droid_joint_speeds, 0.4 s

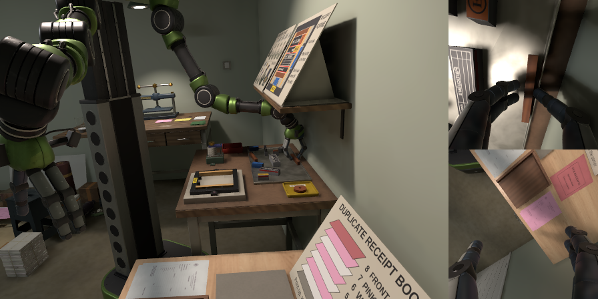R joints 42 64 23 -28 -115 -47, 529 -682 253, 0 0 -100, 100 0 0, 126, tips 0 -75 146, 12 74 147, -12 74 147. L joints 14 19 65 -14 -49 -156, 613 374 28, -4 -3 -100, 84 54 -5, 21, tips 0 25 146, 12 -13 147, -12 -13 147. Torso joints 728. Base. Camera 1013 -891 473, -50 82 -29, 86 50 -7

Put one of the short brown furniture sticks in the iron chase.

[0.00, 0.00, 0.00, 0.00, 0.00, 0.00, 0.00, 0.000, 0.000, 0.000, 0.000, 0.000, 0.000, 0.000, 0.000, 0.000, 0.00, 0.00, 0.00, 0.00, 0.00, 0.00, 0.90, 0.000, 0.000, 0.000, 0.000, 0.016, 0.000, 0.000, 0.018, 0.000, 0.000, 0.000, 0.000, 0.000]
